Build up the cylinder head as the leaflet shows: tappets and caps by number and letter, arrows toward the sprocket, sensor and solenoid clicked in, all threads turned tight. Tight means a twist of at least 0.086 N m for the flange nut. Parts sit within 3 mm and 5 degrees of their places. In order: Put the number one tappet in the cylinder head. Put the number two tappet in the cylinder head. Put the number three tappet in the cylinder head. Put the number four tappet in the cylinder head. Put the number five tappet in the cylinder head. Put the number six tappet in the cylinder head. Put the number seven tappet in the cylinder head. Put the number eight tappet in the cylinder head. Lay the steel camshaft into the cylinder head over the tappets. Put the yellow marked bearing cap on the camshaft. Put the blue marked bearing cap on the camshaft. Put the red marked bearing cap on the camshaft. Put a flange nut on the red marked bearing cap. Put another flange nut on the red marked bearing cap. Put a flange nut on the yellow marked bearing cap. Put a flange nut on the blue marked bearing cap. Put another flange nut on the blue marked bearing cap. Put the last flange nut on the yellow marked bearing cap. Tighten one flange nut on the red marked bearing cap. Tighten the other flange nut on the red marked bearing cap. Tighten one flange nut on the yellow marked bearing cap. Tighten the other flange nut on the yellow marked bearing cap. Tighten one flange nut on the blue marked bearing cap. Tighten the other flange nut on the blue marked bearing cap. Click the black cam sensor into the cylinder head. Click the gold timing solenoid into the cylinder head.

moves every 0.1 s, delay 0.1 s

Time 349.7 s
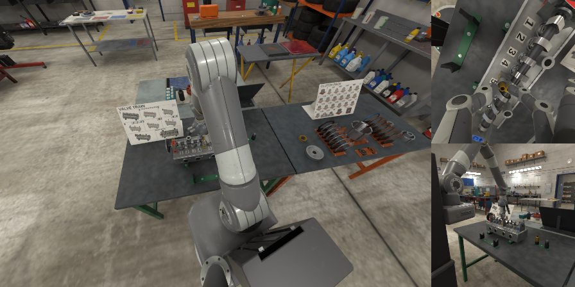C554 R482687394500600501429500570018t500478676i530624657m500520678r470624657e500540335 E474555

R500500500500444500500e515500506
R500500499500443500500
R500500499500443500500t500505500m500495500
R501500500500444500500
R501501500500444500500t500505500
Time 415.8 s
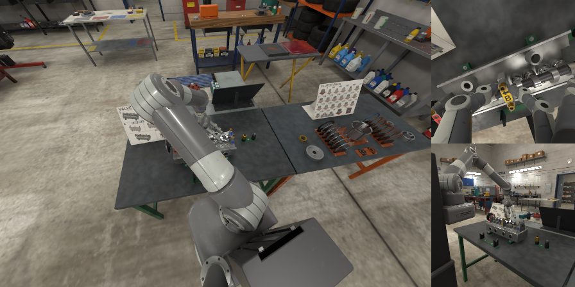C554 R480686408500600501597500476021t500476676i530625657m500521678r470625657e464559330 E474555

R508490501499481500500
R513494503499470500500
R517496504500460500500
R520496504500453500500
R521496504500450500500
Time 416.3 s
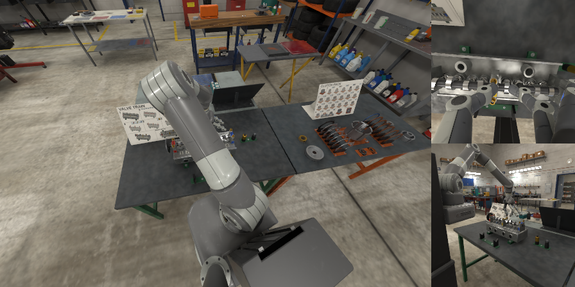C554 R486682409500600500595500531021t500477676i530624657m500521678r470625657e473552332 E474555

R521496504500448500500
R521496504500447500500
R522496504500447500500
R522496504500448500500
R522496504500448500500
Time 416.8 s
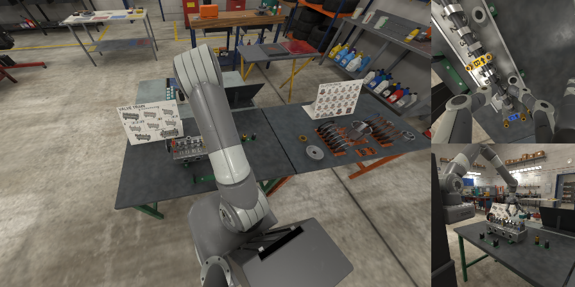C554 R498680411500600501523499597021t500477676i530624657m500521678r470625657e491545337 E474555

R522497504500448500500
R521497504500448499500
R521496504500449499500
R520497504499450500500
R520499504499451500500
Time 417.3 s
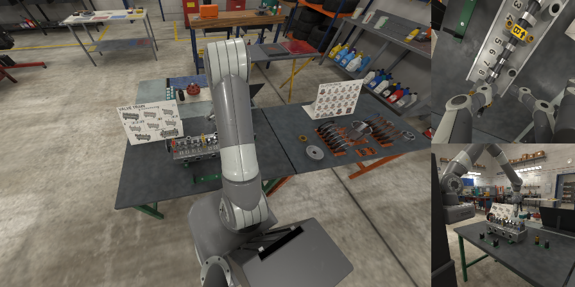C554 R510678413500600500430500572021t500477676i530624657m500521678r470625657e508542340 E474555

R521501504500450500500
R520502504500450500500e522501504
R519503504500451500500
R518506504500452500500
R518507503500456500500
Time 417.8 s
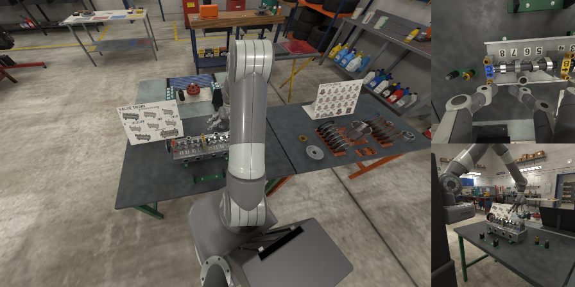C554 R521679416500600500401500483021t500477676i530624657m500521678r470625657e522543343 E474555

R515506503500462500500
R511504502501469500500
R509504502501477500500
R506505501500485500500
R503507501500493500500
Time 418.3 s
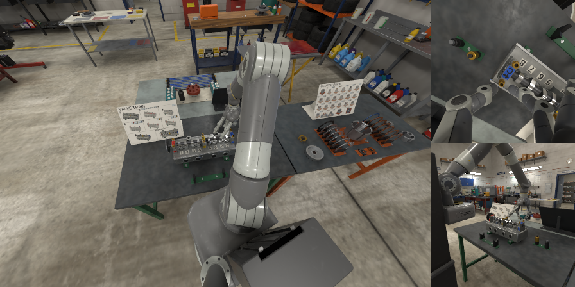C554 R528682417500600500429500429021t500477676i530624657m500521678r470625657e532545345 E474555

R500506500500498500500
R500503500
hold
hold
hold
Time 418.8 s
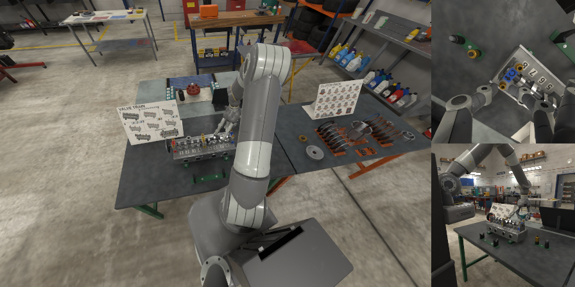C554 R528684417500600500432500426021t500477676i530624657m500521678r470625657e533547346 E474555

R500503499
R500505499
R500505500
R500504500t500505500m500496500
Rt500506500m500495500
R500501500m500495500
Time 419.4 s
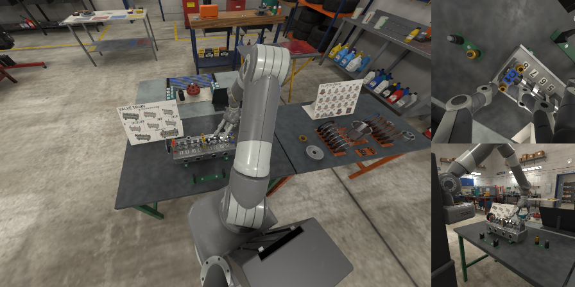C554 R528686417500600500432500427019t500478676i530624657m500520678r470625657e534548347 E474555

Rm500495500
R499500500t500500499m500495500
Rt500502499m500499499
Rt500505498m500496498r500498501
Rt500509497i500496503m500492496r500495504
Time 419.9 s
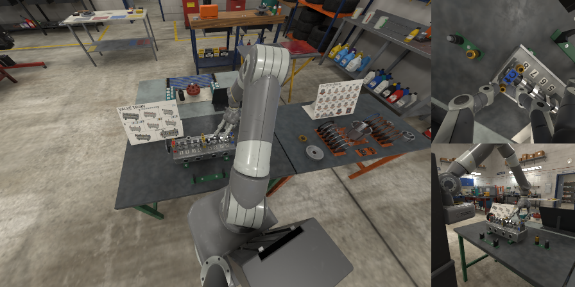C554 R528687417500600500432500427011t500481676i530624657m500515678r470625657e534548347 E474555

Rt500510497i500491507m500489496r500493506
Rm500489496r500492506
R500499500500504500500i500492506r500492506
R499500500500524500500i500492506r500492506
R499500500500546500500i500492505r500492505
